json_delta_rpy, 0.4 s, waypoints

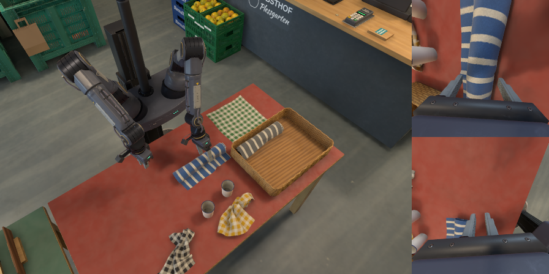R 418 -268 172, 1 0 -100, -97 -25 -1, 20. L 489 24 43, 39 -1 -92, -92 1 -39, 82. Base. Camera 1085 -428 1216, -47 36 -80, 62 78 -1

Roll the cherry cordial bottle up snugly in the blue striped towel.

{"right": {"position": {"x": 0.8, "y": 0.7, "z": -0.2}, "rotation": {"roll": -0.1, "pitch": 0.3, "yaw": 0.0}}, "left": {"position": {"x": 4.2, "y": 0.0, "z": -10.9}, "rotation": {"roll": 0.0, "pitch": -0.3, "yaw": 0.3}}, "base": {"forward": 0.0, "left": -0.1, "turn_left": 0.0}}
